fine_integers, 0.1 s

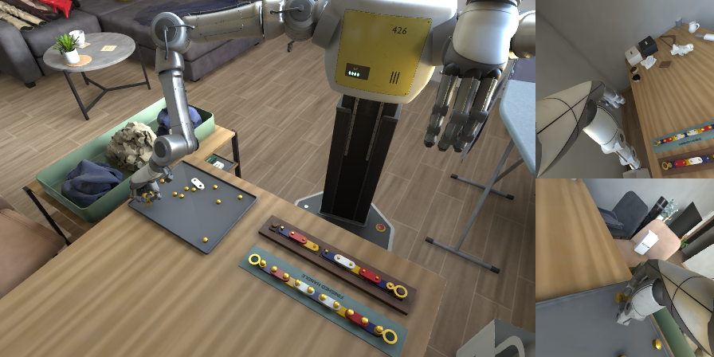R 523 -599 30, 0 0 -100, 48 -87 0, 0, tips 18 41 122, 19 66 123, 7 48 68, -11 46 60. L 581 127 582, 0 0 -100, -100 0 0, 104, tips 9 10 133, 25 -112 135, 6 -113 135, -11 -113 131. Base. Camera 1056 45 863, -66 -27 -71, -37 93 -1
52325,-59942,2960,30414,7857,-5,19,1805,4066,12197,1895,6561,12293,723,4849,6792,-1105,4638,6011,58050,12720,58244,22216,-22211,-36,10370,876,998,13307,2488,-11244,13485,650,-11259,13530,-1132,-11319,13130,0,0,0

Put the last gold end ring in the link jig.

52111,-58106,4927,30054,9179,-13,0,1881,5432,11620,2127,5162,11656,723,4851,6783,-1101,4559,6078,58030,12738,58215,22205,-22202,-13,10370,876,998,13307,2488,-11244,13485,650,-11259,13530,-1132,-11319,13130,-1,-1,-3
